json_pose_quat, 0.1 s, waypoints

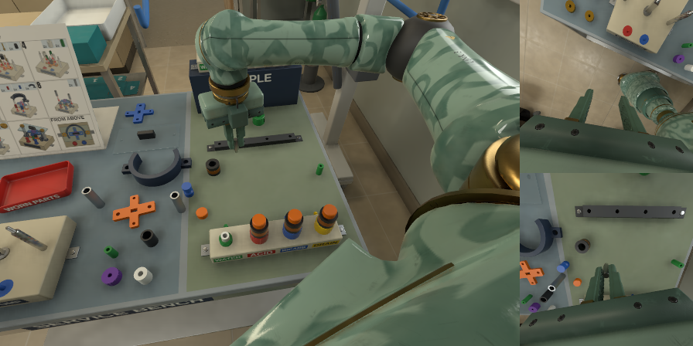R 465 -249 971, 1 0 -100, -28 -96 0, 10. L 399 366 1082, 0 0 -100, -35 -94 0, 47. Base. Head -39 52. Camera 128 -47 1358, 48 -38 -79, -63 -78 0
{"right": {"position": [0.465, -0.249, 0.971], "rotation": [0.000, -0.990, 0.140, -0.007], "gripper": 0.010}, "left": {"position": [0.399, 0.366, 1.082], "rotation": [0.002, 0.984, -0.175, -0.002], "gripper": 0.047}, "base": [0.000, 0.000, 0.000], "head": [-0.676, 0.908]}

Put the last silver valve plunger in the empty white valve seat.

{"right": {"position": [0.387, -0.177, 0.970], "rotation": [0.000, -0.999, 0.052, 0.000], "gripper": 0.000}, "left": {"rotation": [0.002, 0.984, -0.180, -0.001]}, "head": [-0.667, 0.906]}
